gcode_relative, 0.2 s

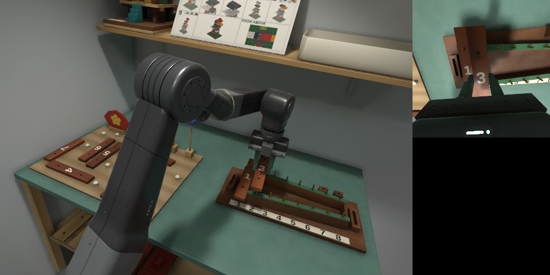R 596 -205 122, 0 1 -100, 5 -100 -1, 33. Base. Camera -81 -255 606, 80 30 -51, 40 -91 9

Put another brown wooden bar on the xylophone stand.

G91 G1 X4.8 Y-31.2 Z-6.5 A0.0 B0.0 C0.0 S0.0
